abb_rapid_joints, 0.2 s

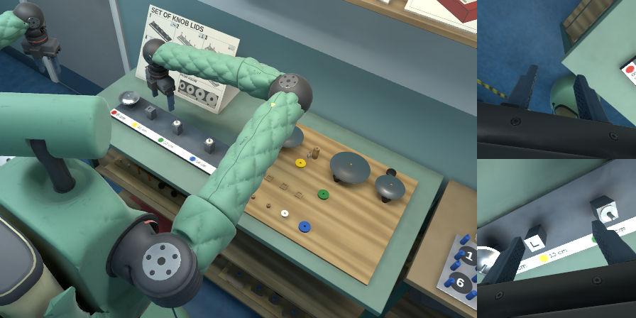R joints 101 1 -99 96 99 -79 106, 620 285 117, 0 0 -100, -22 -98 0, 88. L joints 106 105 -93 123 93 -102 47, 450 663 184, 0 0 -100, 48 -88 0, 48. Torso joints 590. Base. Camera -149 -531 1124, 54 34 -77, 57 -82 4
T_ROB_R: MoveAbsJ [100.6,1.1,-99.4,96.1,99.1,-79.3,105.9], vmax, fine, tool0;
T_ROB_R: g_MoveTo 88.4;
T_ROB_L: MoveAbsJ [106.2,105.3,-93.3,123.1,92.9,-102.4,46.9], vmax, fine, tool0;
T_ROB_L: g_MoveTo 48.2;
Set_torso [589.9];
Set_base [0.0,0.0,0.0];

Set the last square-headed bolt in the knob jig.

T_ROB_R: MoveAbsJ [100.9,6.8,-99.9,100.9,98.6,-79.1,109.0], vmax, fine, tool0;
T_ROB_R: g_MoveTo 48.4;
T_ROB_L: MoveAbsJ [106.2,105.2,-93.2,123.1,92.9,-102.5,46.9], vmax, fine, tool0;
